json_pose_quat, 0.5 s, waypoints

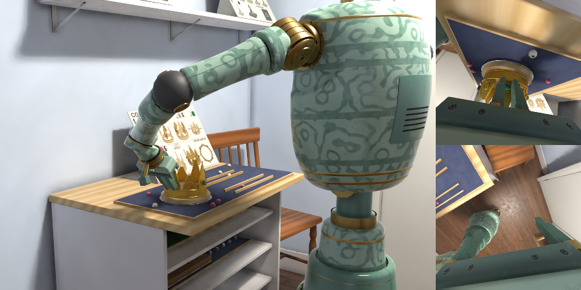R 351 -448 370, 0 0 -100, 0 -100 0, 110. L 438 323 78, 20 -62 -76, 95 32 0, 14. Base. Camera -687 1143 438, 73 -66 -17, -67 -74 0
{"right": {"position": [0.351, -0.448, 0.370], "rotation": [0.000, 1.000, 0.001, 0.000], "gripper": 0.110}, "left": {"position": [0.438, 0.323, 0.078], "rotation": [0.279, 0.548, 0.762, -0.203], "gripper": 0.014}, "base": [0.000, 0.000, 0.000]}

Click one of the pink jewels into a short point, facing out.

{"left": {"position": [0.439, 0.320, 0.078], "gripper": 0.025}, "base": [0.000, 0.000, 0.001]}
